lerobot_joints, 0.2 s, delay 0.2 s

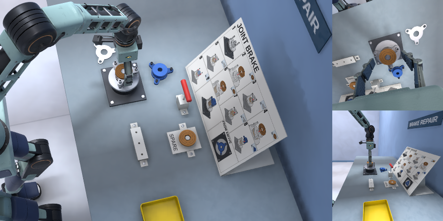R joints -8 30 16 103 -10 47 29, 488 173 934, 1 1 -100, -1 100 1, 92. Torso joints 353. Base. Camera 278 -641 2384, 19 39 -90, 96 -25 9
{"j1.pos": -8.3, "j2.pos": 30.0, "j3.pos": 15.7, "j4.pos": 103.4, "j5.pos": -10.4, "j6.pos": 47.3, "j7.pos": 28.7, "grip.pos": 67, "t1.pos": 352.8, "forward.pos": 0.0, "left.pos": 0.0, "turn_left.pos": 0.0}

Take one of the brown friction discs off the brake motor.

{"j1.pos": -8.5, "j2.pos": 30.2, "j3.pos": 15.6, "j4.pos": 103.5, "j5.pos": -10.5, "j6.pos": 47.1, "j7.pos": 28.8, "grip.pos": 38, "t1.pos": 352.8, "forward.pos": 0.0, "left.pos": 0.0, "turn_left.pos": 0.0}
